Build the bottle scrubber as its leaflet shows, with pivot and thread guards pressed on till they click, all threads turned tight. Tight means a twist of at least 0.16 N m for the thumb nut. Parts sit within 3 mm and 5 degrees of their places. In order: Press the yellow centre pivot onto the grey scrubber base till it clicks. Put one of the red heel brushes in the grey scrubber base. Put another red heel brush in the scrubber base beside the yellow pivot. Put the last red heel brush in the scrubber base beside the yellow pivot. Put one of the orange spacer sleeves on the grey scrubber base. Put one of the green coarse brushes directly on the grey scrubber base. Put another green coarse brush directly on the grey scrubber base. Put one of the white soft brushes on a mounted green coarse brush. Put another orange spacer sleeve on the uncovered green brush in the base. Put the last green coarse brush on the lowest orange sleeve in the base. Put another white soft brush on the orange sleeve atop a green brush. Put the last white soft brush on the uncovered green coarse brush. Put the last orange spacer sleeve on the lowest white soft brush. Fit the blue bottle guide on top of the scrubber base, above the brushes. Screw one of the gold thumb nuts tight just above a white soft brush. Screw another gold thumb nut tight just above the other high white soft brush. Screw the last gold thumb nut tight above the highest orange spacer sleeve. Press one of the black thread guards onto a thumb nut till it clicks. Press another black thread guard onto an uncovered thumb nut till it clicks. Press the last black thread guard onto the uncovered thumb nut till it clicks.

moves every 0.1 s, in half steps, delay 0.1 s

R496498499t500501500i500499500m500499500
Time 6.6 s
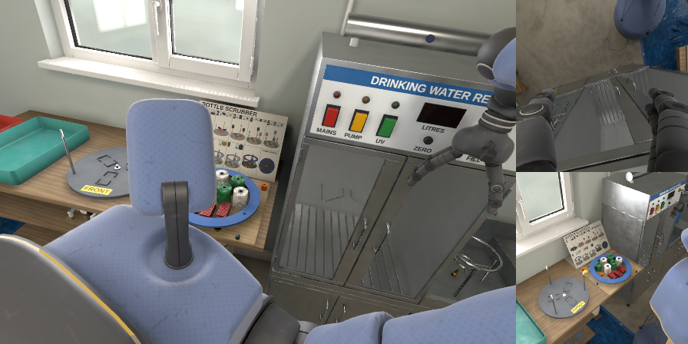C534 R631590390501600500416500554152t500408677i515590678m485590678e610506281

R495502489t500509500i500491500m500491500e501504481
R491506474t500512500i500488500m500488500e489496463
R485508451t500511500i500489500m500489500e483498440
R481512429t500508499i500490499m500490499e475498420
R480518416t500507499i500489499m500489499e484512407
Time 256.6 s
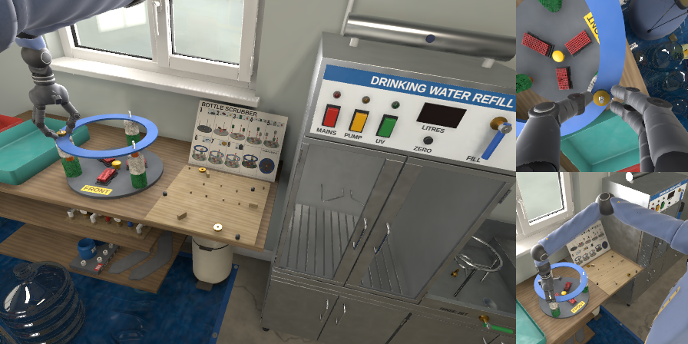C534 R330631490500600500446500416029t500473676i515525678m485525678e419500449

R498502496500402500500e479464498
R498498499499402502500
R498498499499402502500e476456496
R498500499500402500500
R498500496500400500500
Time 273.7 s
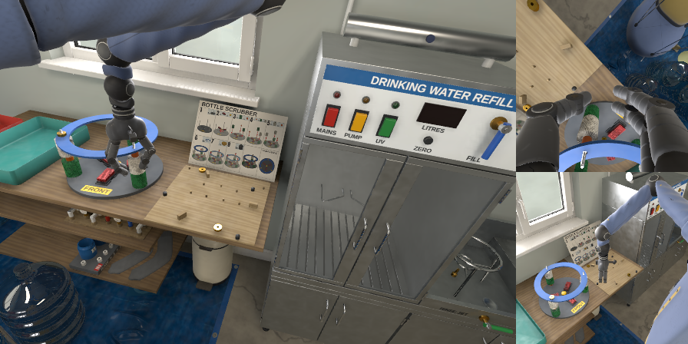C534 R416635445500600500417500444035t500471676i515528678m485528678e503499410

R588540473500466500500e569538431
R589542476501466498500e573552421
R593544481501464498500e563540424
R593542481500464500500
R590540481500464500500e556534422
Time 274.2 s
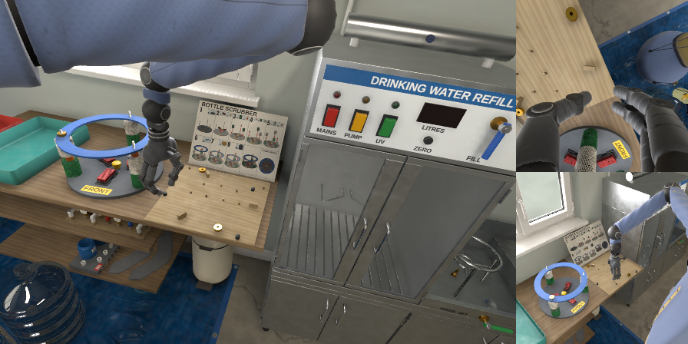C534 R442647439500600500441500419035t500471676i515528678m485528678e521509390

R590542481503464499500
R592542482503466499500
R591540484500466500500
R590544481500464500500
R590546481503464499500e532522432
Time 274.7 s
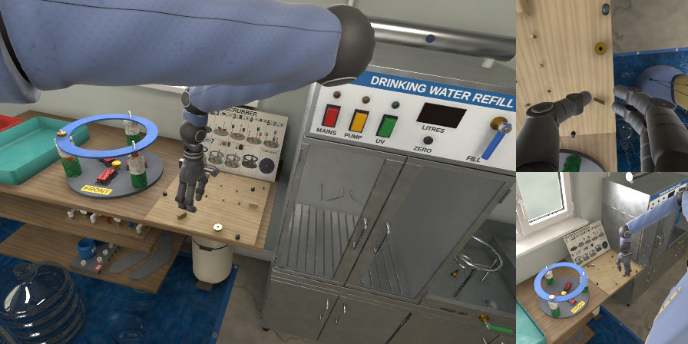C534 R468659435500600500472500404035t500471676i515528678m485528678e532515371

R584544482503468499500e527522439
R574544483500472500500
R551538489500480500500
R526528494501490498500
R509514497501496498500
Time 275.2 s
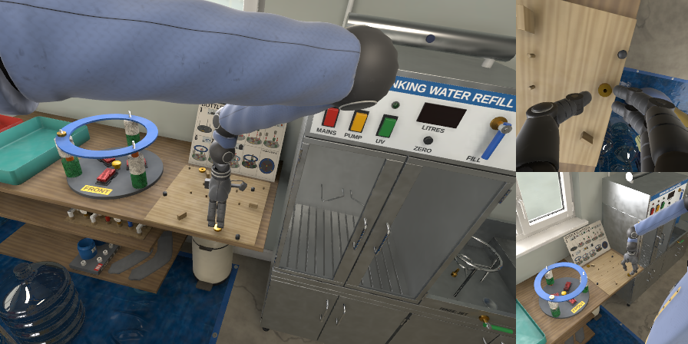C534 R485670431500600500494500400035t500471676i515528678m485528678e536520361

hold
hold
R497500498
hold
R497504498
R495508497
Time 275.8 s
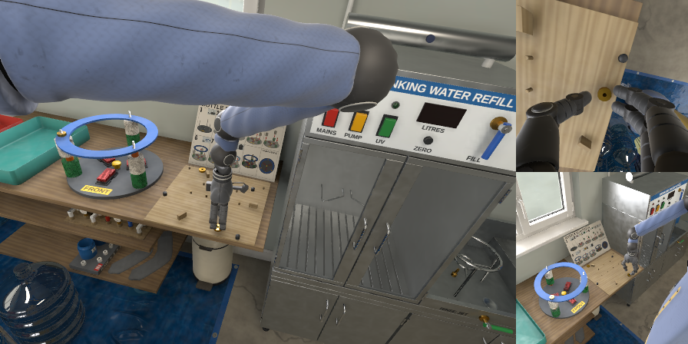C534 R486670431500600500495500400035t500471676i515528678m485528678e536520361

R495512497
R496512495
R496510495
R495508497
R495510497
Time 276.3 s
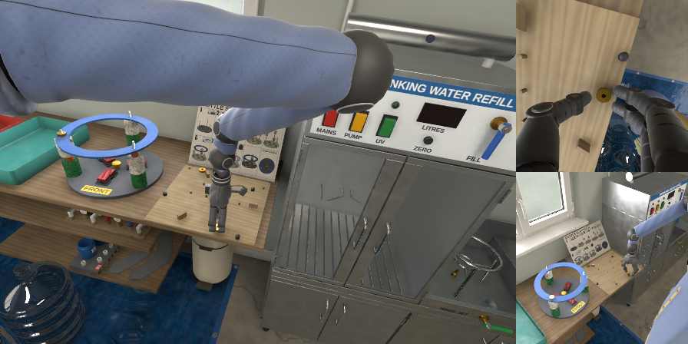C534 R485673431500600500495500400035t500471676i515528678m485528678e536521363

R495510497
R497510498
R498512499
R499512497
R499510497
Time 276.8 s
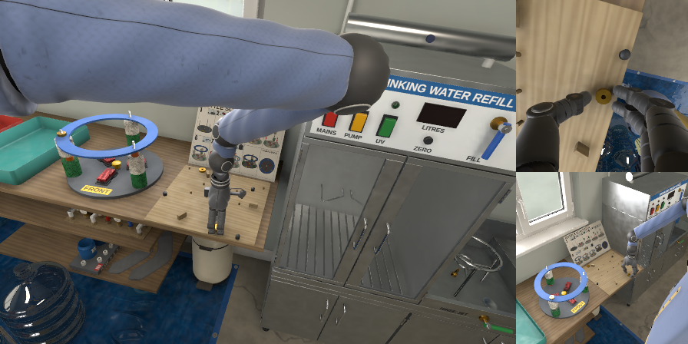C534 R484676431500600500495500400035t500471676i515528678m485528678e535523364

R498508499
R498500499
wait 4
Rt500499501
Ri500499500
Rt500504501i500495500m500496501
R498500499t500505500i500495500
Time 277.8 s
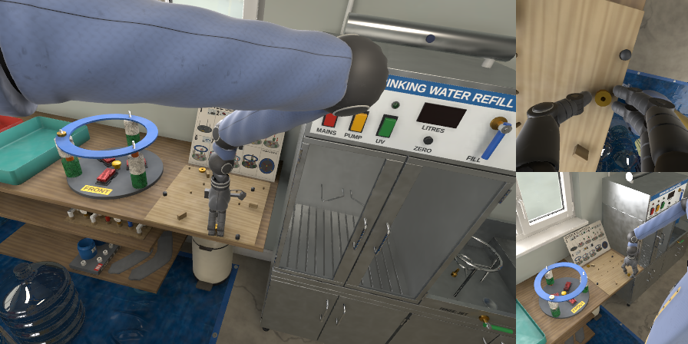C534 R485677430500600500495500400034t500471677i515527678m485528678e535523364

Rt500506500i500495500m500495500
R497500498t500506500i500495500m500494500
Rt500506500i500495500m500494500
Rt500506500i500495500m500495500
Rt500502499i500499499m500499499
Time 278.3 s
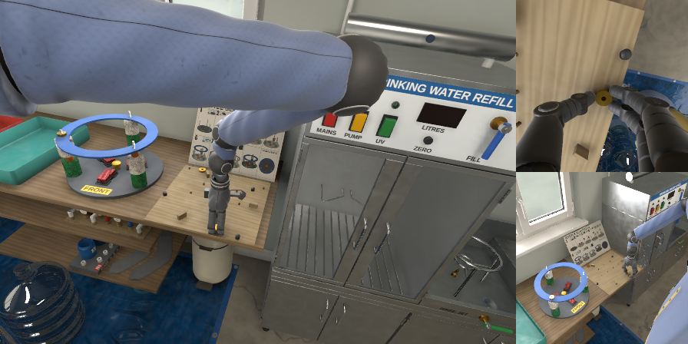C534 R484677430500600500495500400020t500478677i515521679m485521679e535523364

Rt500505498i500497499m500496499
Rt500508497i500495498m500494498
Rt500510496i500493497m500492497
hold
Ri500493498m500492497
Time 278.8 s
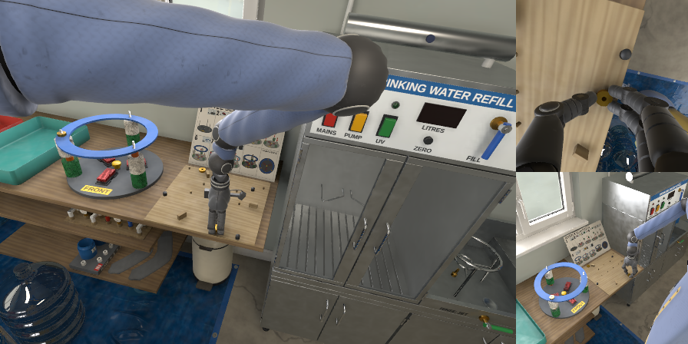C534 R484677430500600500495500400018t500480676i515520678m485521678e535523364

hold
hold
R493478503501498498500
R485456512501494498500
R467444531500482500500
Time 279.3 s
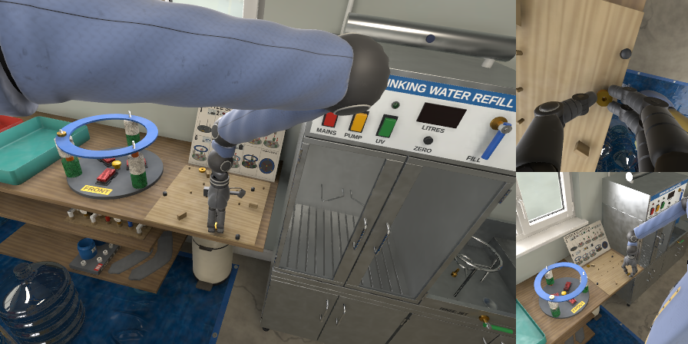C534 R483672432501600501497501400017t500480676i515520678m485521678e535521363

R447440549500470500500
R434442562500466500500
R431446562498464499500e465474573
R433450563498462499500
R432450565500462500500
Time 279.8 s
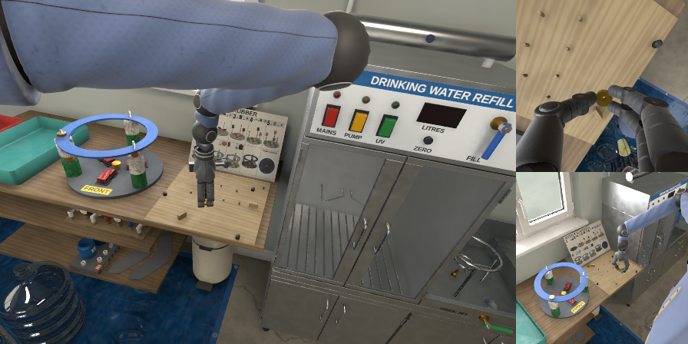C534 R466657448500600501529501404017t500480676i515520678m485521678e528515379

R431452562500462500500
R431452562500462500500
R430452564500464500500
R432450565498464499500
R432450565498462499500e444464568
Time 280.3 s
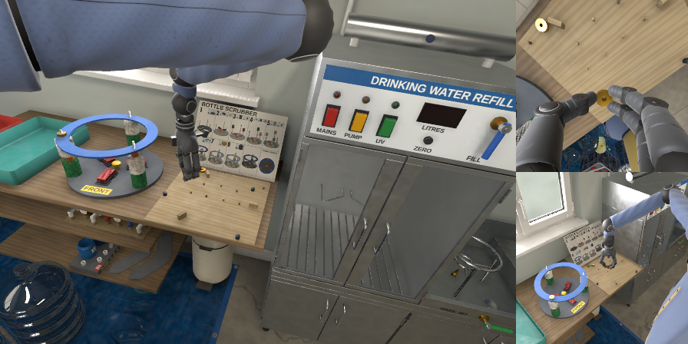C534 R448643467500600500561500421017t500480676i515520678m485521678e515509398

R430450564500462500500e442460564
R432450565500464500500
R430452564500464500500
R430452564500462500500
R432450565502462501500
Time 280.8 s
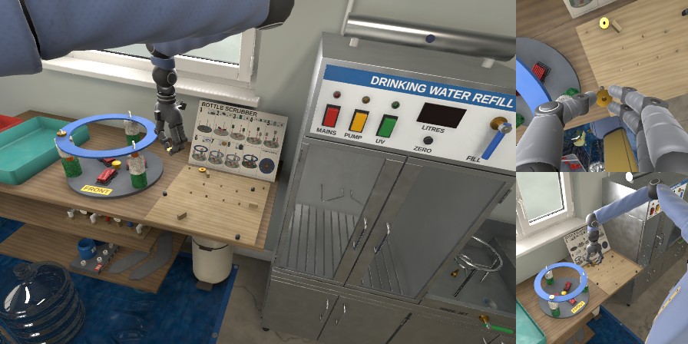C534 R429629485500600500586500448017t500480676i515520678m485521678e497500415

R432450565502464501500
R431452562501464498500
R431452562501462498500e420464550
R430450564500462500500e422462544
R430450564500464500500e418468543
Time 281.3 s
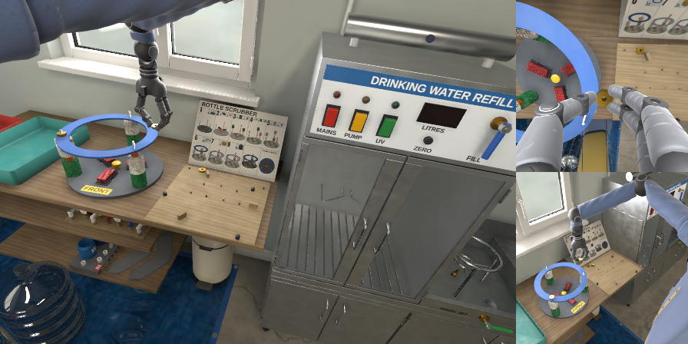C534 R410616503500600500598500482017t500480676i515519678m485521678e477491429

R430450564503464499500e414468541
R431452562503464499500
R431452562500462500500
R432450565500462500500
R430454564503464499500
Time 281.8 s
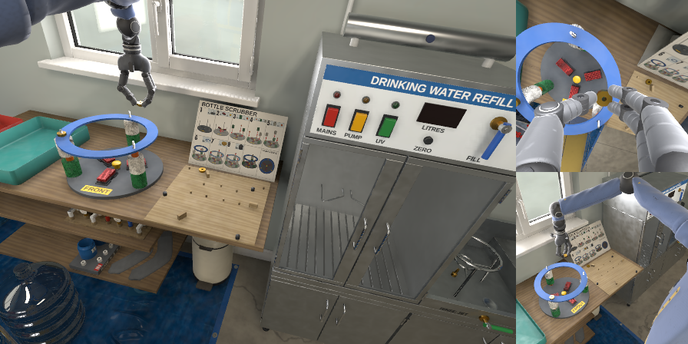C534 R392602522500600500598500518017t500480676i515519678m485521678e452482439

R430470564503464499500
R431492562501464498500
R442532553500468500500
R454568539502476501500
R477592520503486499500
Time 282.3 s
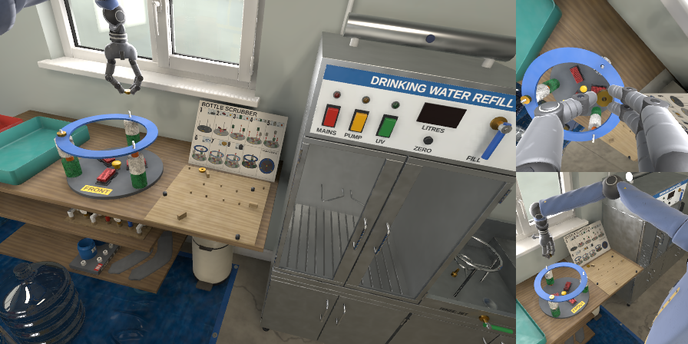C534 R375605538500600499588500547017t500480676i515520678m485521678e426487446

R490592508
R498572499
R498546496
R499522494
hold
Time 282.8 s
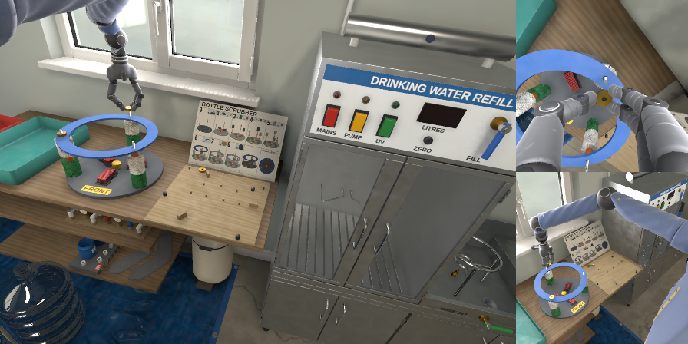C534 R374622539500600500587500549017t500480676i515519678m485521678e423497448

hold
hold
R498500499
R496500502
R494500506
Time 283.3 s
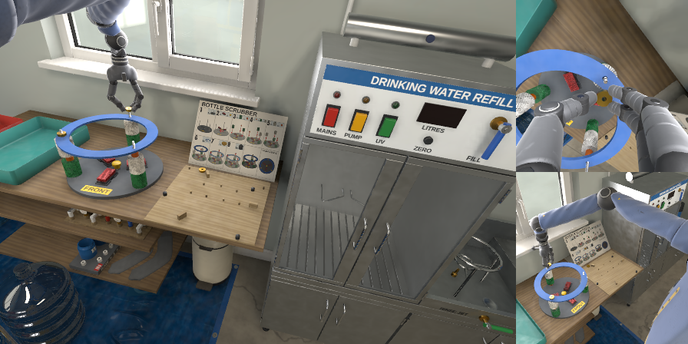C534 R374622539500600501587499549017t500480676i515519678m485521678e422497448

R493500507
R494500508
R494502508
R493502507
R493502507
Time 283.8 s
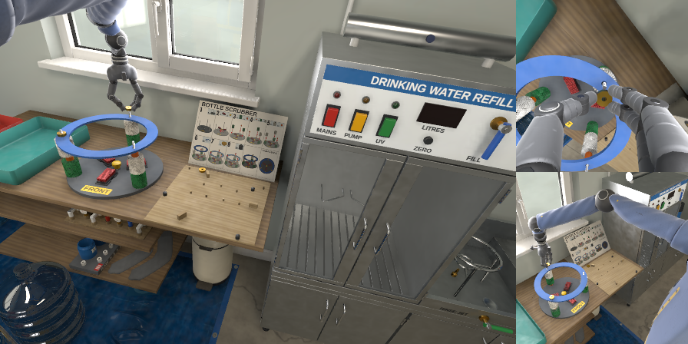C534 R373622542500600500587500549017t500480676i515519678m485521678e418499449

R493502507
R494502508
R496502507
R496502502
R496504499
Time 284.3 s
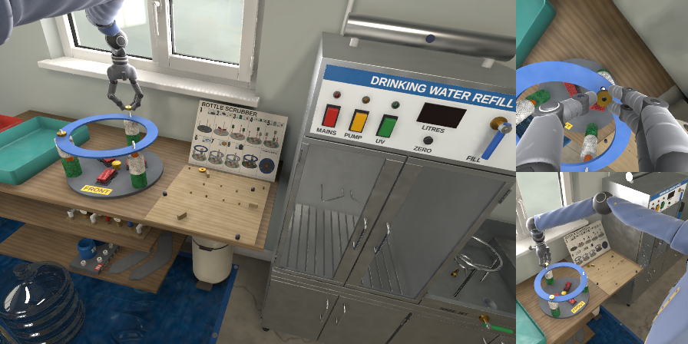C534 R372623545500600500587500549017t500480676i515519678m485521678e415501449

R497508498
R497510498
R497510498
R498508499
R499508497
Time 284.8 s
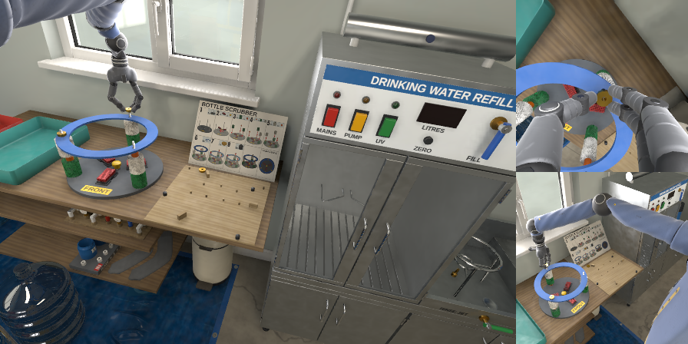C534 R372625545500600501587499549017t500480676i515519678m485521678e414502449

R498510496
R498512496
R499510497
R498510499
R497510498
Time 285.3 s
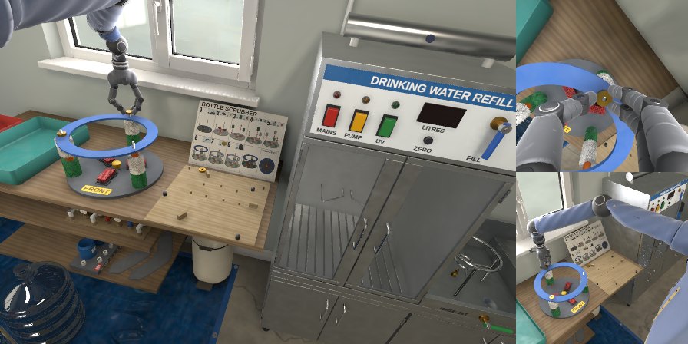C534 R372628545500600501587499549017t500480676i515519678m485520678e414504449

R498510496
R499510497
R498510499
hold
R497498498
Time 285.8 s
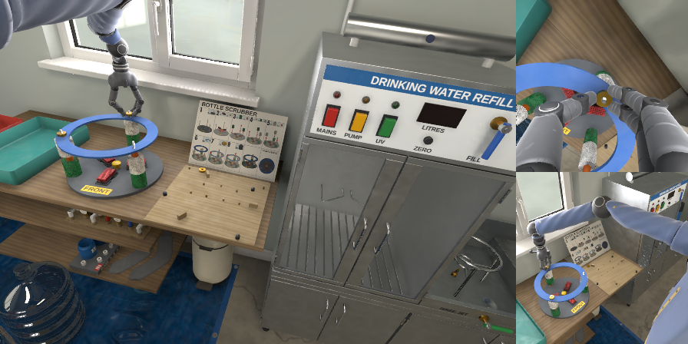C534 R372630545500600501587499549017t500480676i515519678m485520678e413506450

hold
hold
hold
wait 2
R498500499500524500500
R498500499500568500500
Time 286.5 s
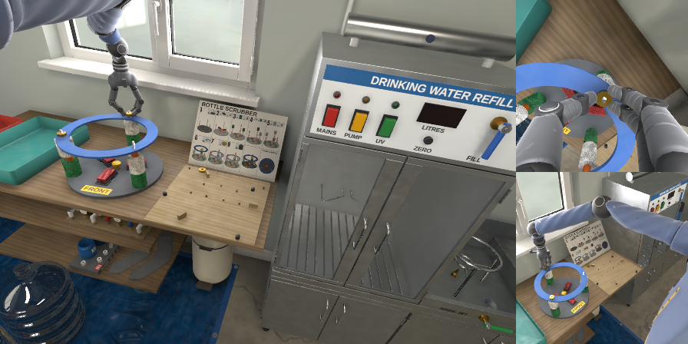C534 R372630545500600500590499543017t500480676i515519678m485521678e413506450

R498500499500596500500
R499500497500604500500
R499500497500606500500
R499500497500606500500
R498500496501604498500
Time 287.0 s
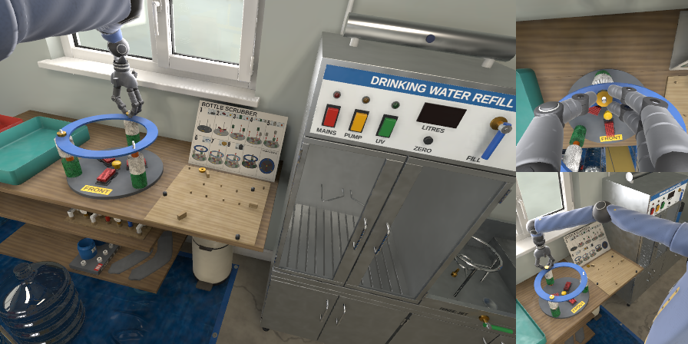C534 R372630546500600500586500449017t500480676i515519678m485520678e415515450

R498500496501602498500
R498500496500602500500
R498500496500600500500
R496500495500598500500
R496500495500600500500
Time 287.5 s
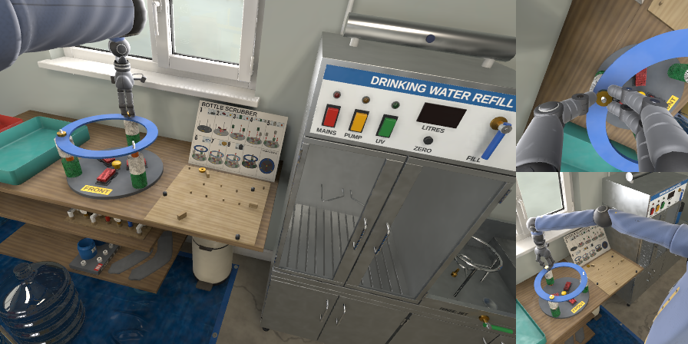C534 R373630546500600500505500400017t500480676i515519678m485520678e417522449

R494500494500600500500
R493500496501600498500
R493500496501598498500
R493500496500598500500
R492500497500596500500
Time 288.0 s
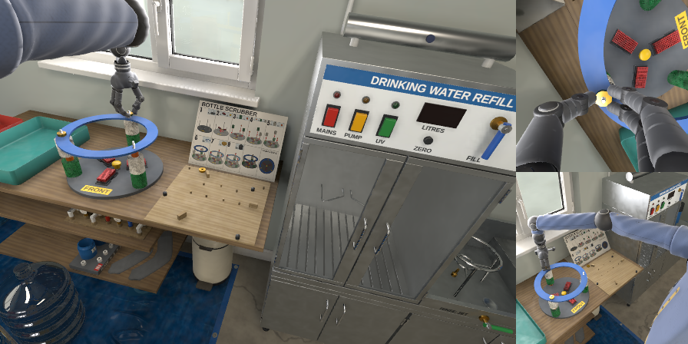C534 R374630545500600500421500439017t500479676i515518678m485519678e417528448

R492500497500594500500
R492500497500592500500e488502499
R491500499500590500500e488496499
R491500499500592500500e488498499
R491500499501592498500e489500498
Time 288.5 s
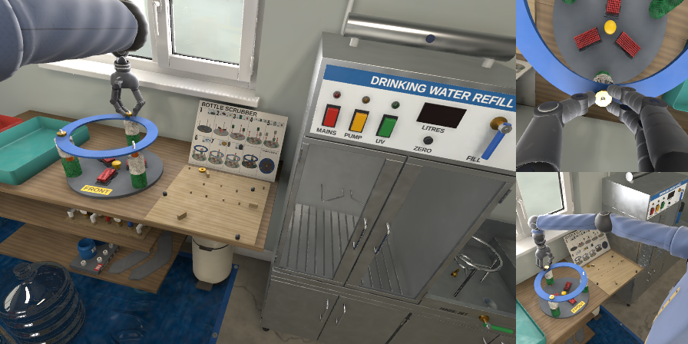C534 R373630545500600500403500524017t500478677i515518678m485519677e417529448

R493500500501590498500e489500498
R493500500502590501500e494500501
R493500500502592501500
R494500498500592500500e490500500
R493500500500592500500
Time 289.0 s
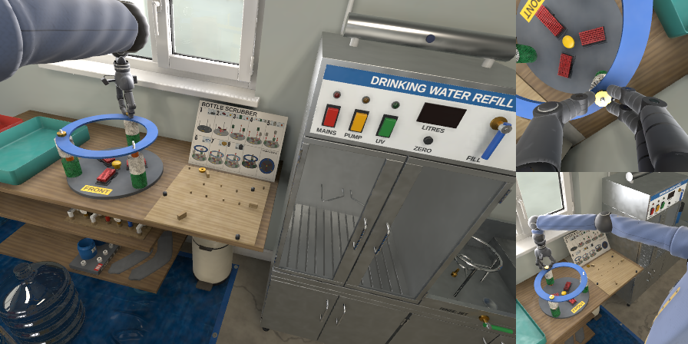C534 R373630544500600500457500590017t500478677i515517677m485518677e417529448

R493500500501590498500e488498499
R494500501503592499500
R496500499503590499500e493498503
R496500499500582500500t500507498i500498499m500496499
R496500499500548500500t500502500i500499500m500499500
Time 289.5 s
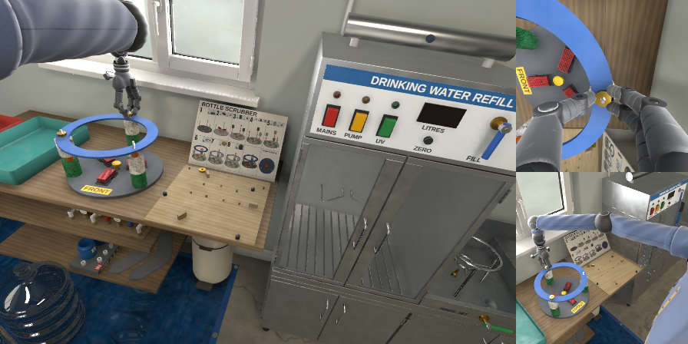C534 R373630545500600500540500592017t500478677i515517677m485519677e416529448

Rt500499500i500501500m500501500
Rt500497500i500502500m500502500
Rt500496500i500503500m500503500
Ri500504500m500503500
Rt500498500
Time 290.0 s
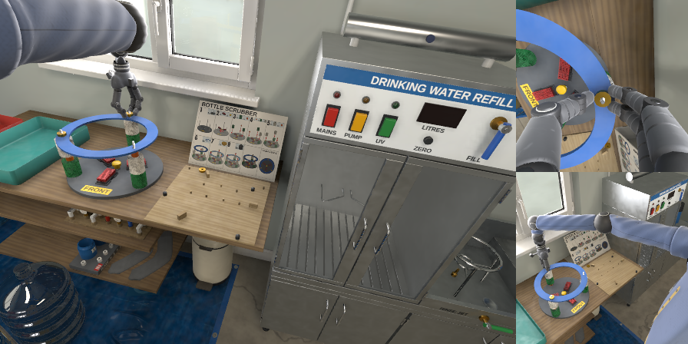C534 R372630545500600500545500589025t500474677i515520678m485522678e416530448

Ri500503500
R498500499500492500500i500503500m500501500
R497500498500456500500m500501500e497478501
R498500496500422500500m500501500e501466503
R501498496500406500500m500501500
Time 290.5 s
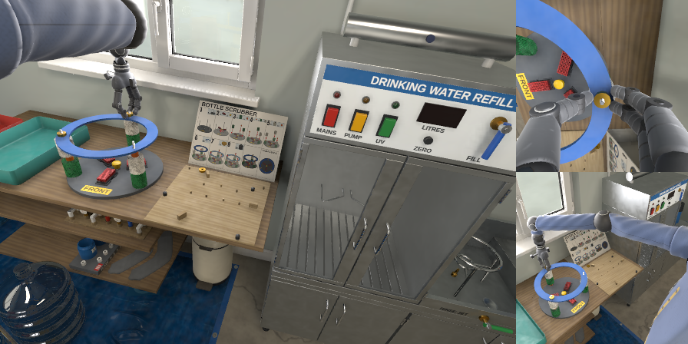C534 R372630545500600500515500599028t500473677i515524678m485524678e417526449

R499498497500402500500
R499500497500402500500
R499500497500402500500e492478502
R499500497499400502500
R499498497499398502500
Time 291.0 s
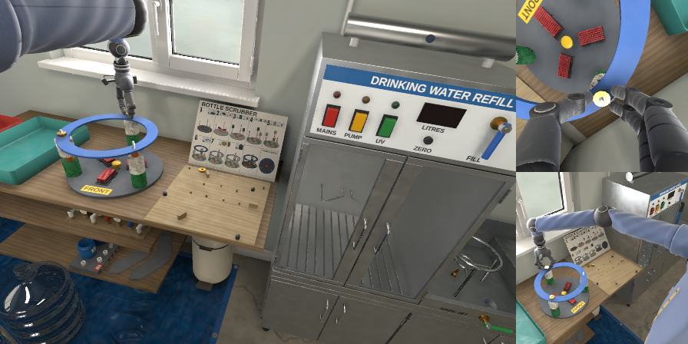C534 R373630545500600500428500569029t500473677i515524678m485525678e417520449

R498500499500398500500
R498500499500396500500e486472503
R498500496500396500500
R499498497500398500500
R500496500500406500500
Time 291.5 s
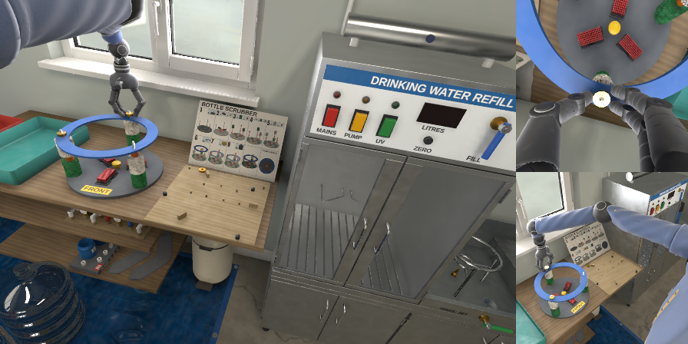C534 R373630545500600500403500477029t500473677i515524678m485525678e415512450

R497500498500414500500
R497500498499418502500
R498500496499410502500
R498500499502402501500
R498498499502398501500
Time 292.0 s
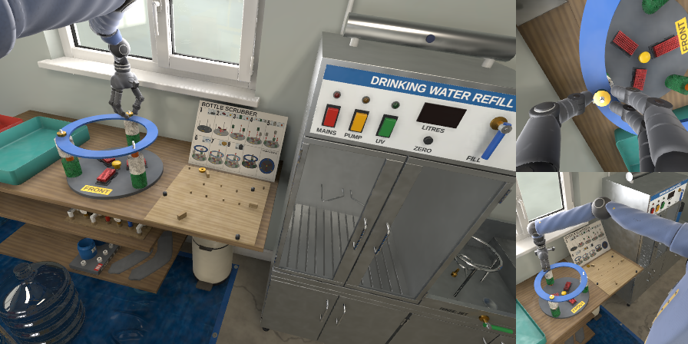C534 R372630545500600500456500410029t500473677i515524678m485525678e413505449

R499500497500396500500
R498498499500396500500
R497500498500398500500
R498498496502398501500
R498500496502398501500
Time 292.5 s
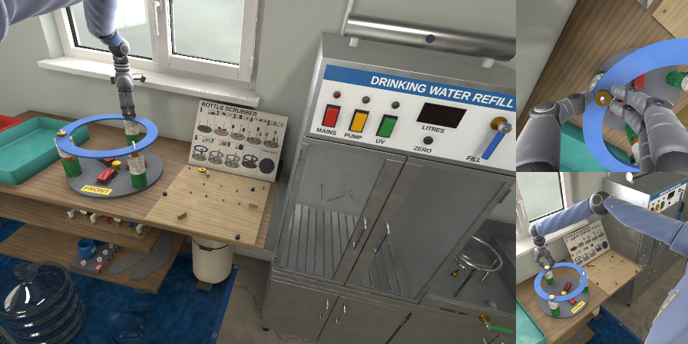C534 R372630545500600500551500414029t500473677i515524678m485525678e408496449

R499498497500402500500
R498500496500406500500t500505499i500498500m500497500
R497500498499406502500t500506499i500496500m500495500
R499500497499406502500
R499500497500406500500t500499500i500496500m500495500
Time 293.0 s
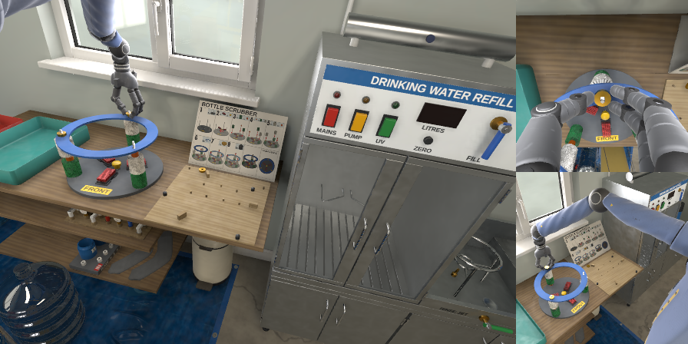C534 R372630545500600500600500490022t500477677i515522678m485521678e406493448

R499500497500406500500t500499500i500496500m500501500
R498500496500428500500i500496500m500501500
R499500497500466500500i500499500m500501500
Rt500504499i500499499m500496499
Rt500507497i500497498m500494498
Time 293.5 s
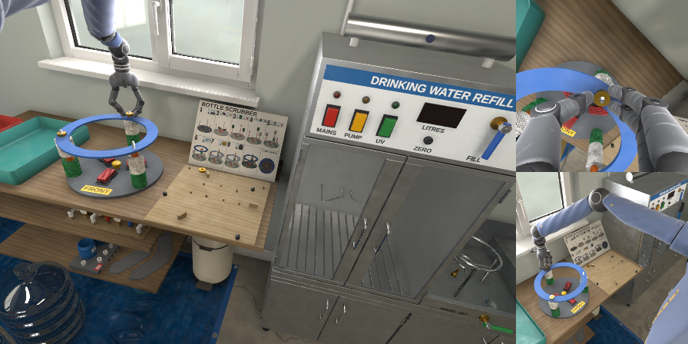C534 R372630545500600500591500541023t500475677i515519678m485521678e406493448

Rt500507498
R497500498500524500500i500496499m500496499e514528505
R497498498500564500500
R498500499500592500500m500495499
R497500498501600498500t500507498i500495499
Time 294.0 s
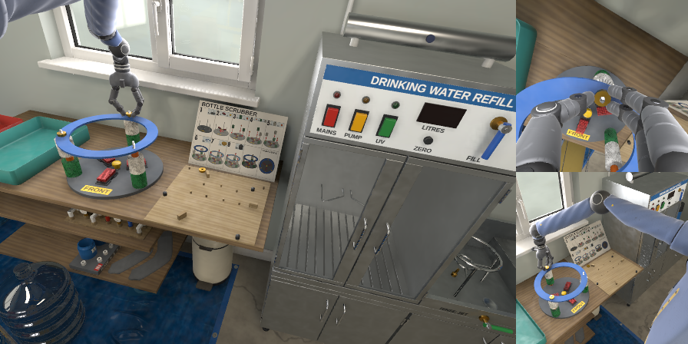C534 R372630545500600500600500499020t500476676i515519678m485519678e410499449

R497500498501602498500t500508497i500494498m500494498
R497500498501604498500
R497500498500604500500t500508497i500493498m500493498
R497500498500604500500
R497498498500598500500
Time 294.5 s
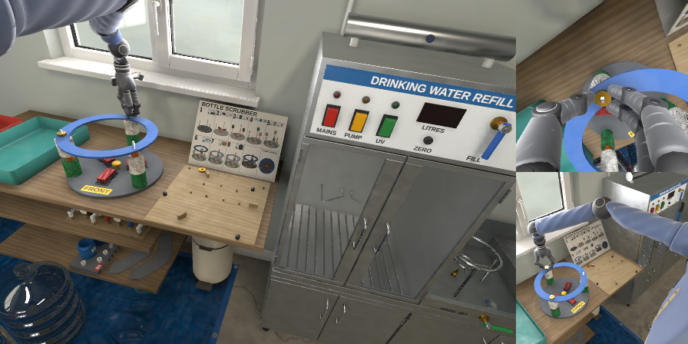C534 R373630545500600500553500415019t500477676i515519678m485518678e415509450

R497500498500590500500
R497500498501586498500
R497500498501590498500
R497500498500598500500
R497500498500602500500
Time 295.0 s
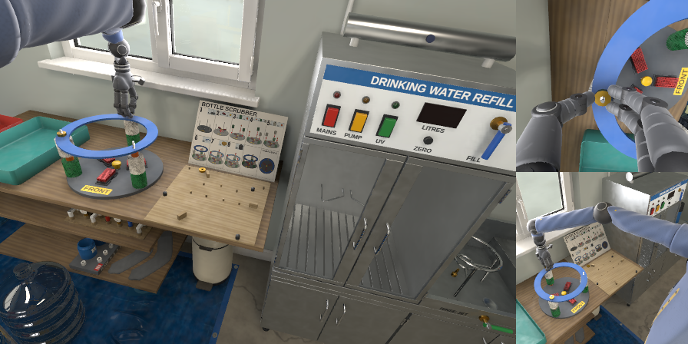C534 R373630545500600500467500406019t500477676i515519678m485518678e417517449

R497500498500602500500e494524501
R495500497501602498500
R495498497501600498500
R497500498500598500500
R497500498500598500500
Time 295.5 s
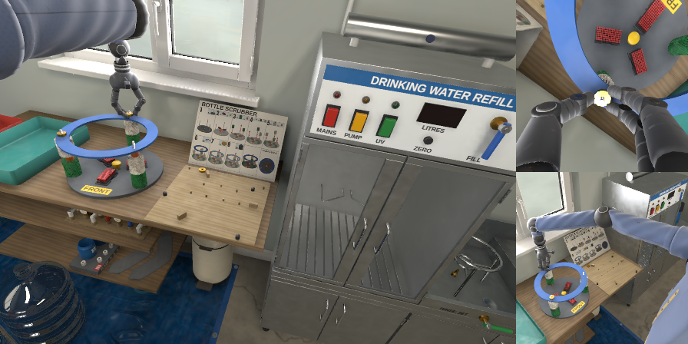C534 R373630545500600500403500474019t500477676i515518678m485517678e418524449

R495498497501598498500
R495498497501598498500
R495498497500598500500
R495500497500598500500
R495500497500598500500e488508499
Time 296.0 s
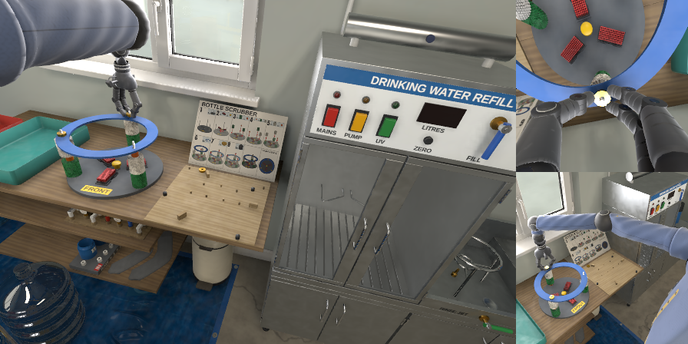C534 R373630545500600500423500564019t500476676i515518678m485517678e418529449

R495498497501596498500
R495498497501594498500e493500500
R495500497500592500500
R495498497500594500500e489498502
R494498498500594500500
